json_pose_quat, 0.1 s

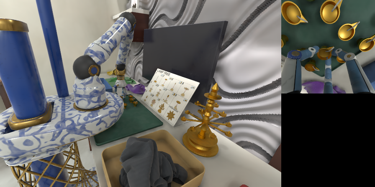R 323 307 826, 0 0 -100, -24 97 0, 29, tips 0 -35 146, 13 9 148, -14 8 148. Base. Camera -2 -592 1255, 45 80 -39, 88 -48 4
{"arm": {"position": [0.323, 0.307, 0.826], "rotation": [0.001, 0.121, -0.993, -0.002], "gripper": 0.029, "thumb": [0.000, -0.035, 0.146], "index": [0.013, 0.009, 0.148], "middle": [-0.014, 0.008, 0.148]}, "base": [0.000, 0.000, 0.000]}

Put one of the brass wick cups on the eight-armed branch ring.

{"arm": {"position": [0.331, 0.284, 0.854], "rotation": [0.000, 0.088, -0.996, -0.001], "gripper": 0.014, "thumb": [0.000, -0.021, 0.142], "index": [0.000, -0.001, 0.140], "middle": [0.000, -0.002, 0.140]}}
